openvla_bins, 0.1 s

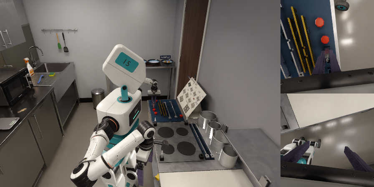R 27 380 846, 1 88 47, -35 45 -82, 128. L 145 118 1869, 0 88 48, -100 2 -4, 15. Base. Camera 1046, -1 -88 -47

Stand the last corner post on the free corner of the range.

128 128 128 128 128 128 255 128 117 122 128 128 128 0 128 128 128
